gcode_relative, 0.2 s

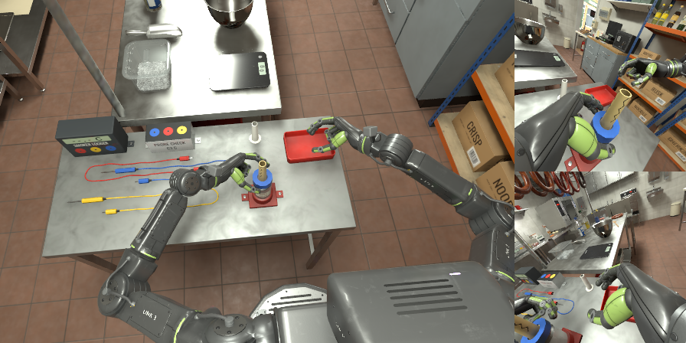R 544 -34 185, 1 83 -56, 100 -1 1, 45, tips 15 17 124, 24 77 126, 6 77 125, -10 40 66, -22 39 59. L 465 130 136, -28 -76 -58, -94 34 1, 68, tips 15 -6 124, 24 -88 126, 6 -89 126, -10 -40 66, -22 -39 59. Base. Camera 66 168 995, 44 -3 -90, -10 -99 -1

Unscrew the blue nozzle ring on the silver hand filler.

T1 G91 G1 X0.0 Y0.0 Z0.0 A0.0 B0.0 C0.0 S45.2
T2 G91 G1 X1.0 Y-0.8 Z0.8 A0.1 B0.1 C-18.1 S67.5
